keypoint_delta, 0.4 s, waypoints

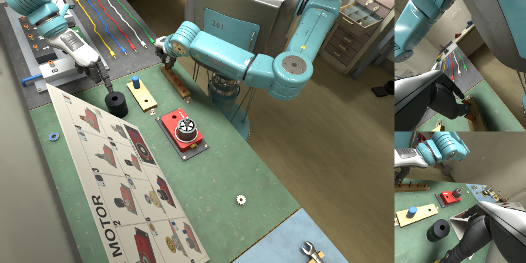R -244 479 465, 0 100 0, 83 0 -57, 71, tips 16 -12 123, 15 105 124, 6 43 75. L -68 575 656, -7 99 10, 64 12 -76, 6, tips 15 -31 125, 16 -61 125, 6 -44 74. Base. Camera 621, 6 84 54, 100 -8 0

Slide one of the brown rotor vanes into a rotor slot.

R500500500496500503504500497t500500500i500500500m500500500 L498500501496499504504501495t500493500i501506500m500500501 B500500500
